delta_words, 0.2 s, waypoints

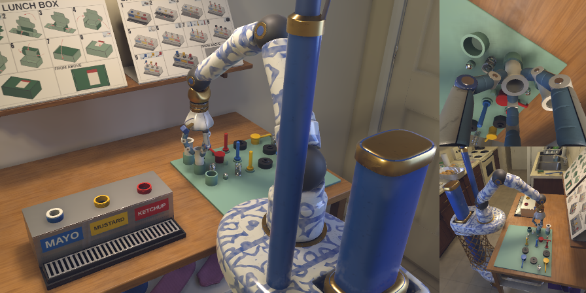R -56 696 1260, 0 100 0, -53 0 85, 24, tips 0 -18 146, 19 11 146, -18 10 146. Base. Camera 790, 1 47 88, 100 -2 0

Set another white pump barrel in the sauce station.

R up 8 close 15t500509496i487492493m513493494 B500500500
